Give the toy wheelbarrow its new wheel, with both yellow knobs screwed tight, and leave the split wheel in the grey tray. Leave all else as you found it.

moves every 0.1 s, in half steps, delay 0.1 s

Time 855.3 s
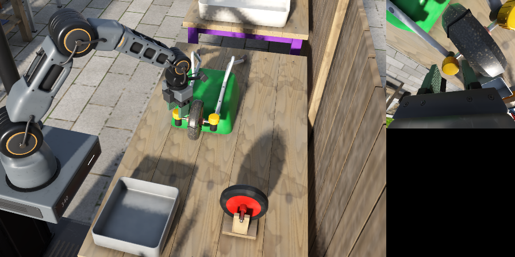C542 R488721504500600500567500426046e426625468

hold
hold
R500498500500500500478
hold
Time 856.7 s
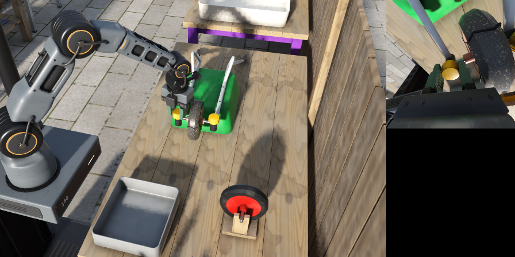C542 R488722504499600500596500472034e426626469

R500500500501390498500
R500500500501390498500
R500498500500388500500
R500498500498390499500
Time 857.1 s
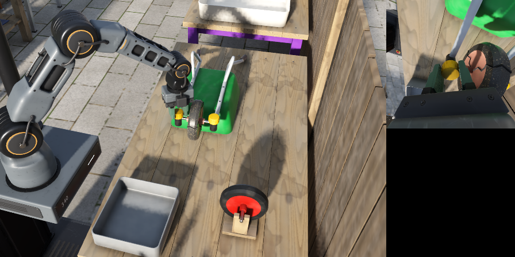C542 R488722504499600500585501552034e427626469

R500500500501390498500
R500500500501390498500
R498498499501390498500
R498498499500390500500
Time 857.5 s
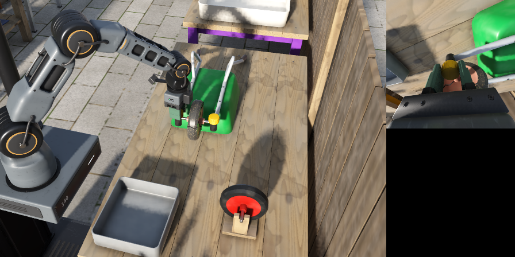C542 R488722504500600500518500598034e426626469

R498500499500390500500
R500500500500390500500
R500500500500390500500
R500498500500388500500
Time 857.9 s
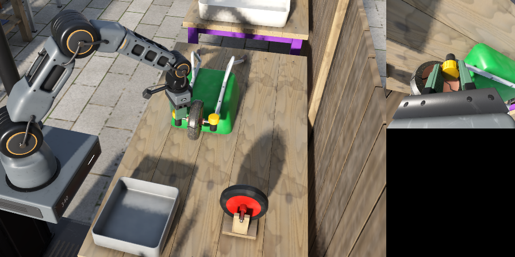C542 R488722504500600500439500580034e426626469

R498498499500390500500
R498500499501390498500
R500500500500390500500
R500498500500390500500
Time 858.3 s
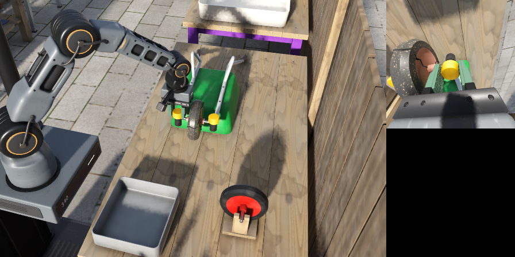C542 R488722504500600500400500508034e426626469

R500498500500390500500
R500500500500390500500
R500498500500388500500
R500498500500390500500
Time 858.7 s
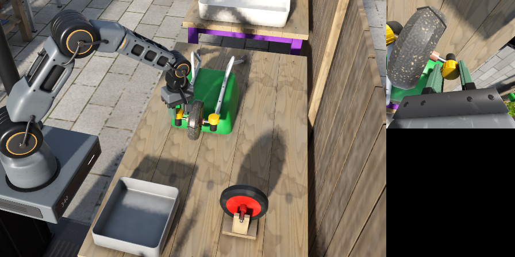C542 R488722504499600500427500432034e426626469

R501498498501390498500
R501500498501392498500
R500498500499390497500
R500500500501396498510
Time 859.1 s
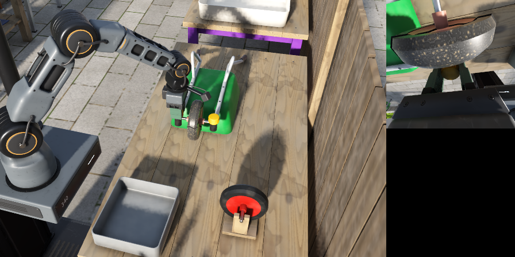C542 R488722504500600500501500400034e426626468

R500500500500434500509
hold
hold
R500500500500500500500
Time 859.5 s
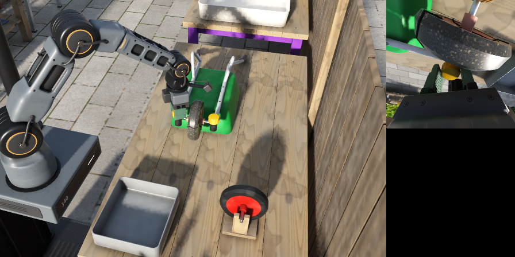C542 R488722504500600500530500405043e426626468

hold
R500500500500508500500
R500500500500546500500
R500500500500588500500
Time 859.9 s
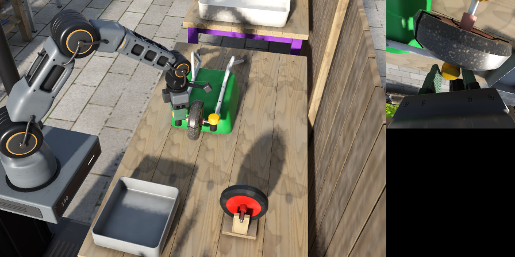C542 R488722504500600500516500401043e426626468

R500498500500608500500
R500498500500610500500
R500500500500610500500
R500500500500610500500
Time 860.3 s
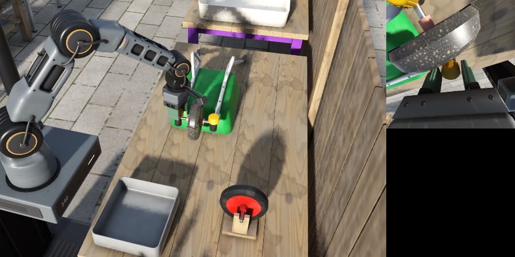C542 R488722504500600500438500421043e426626468

R500500500500610500500
R500500500500610500500
R500500500500610500500
R500500500500610500500
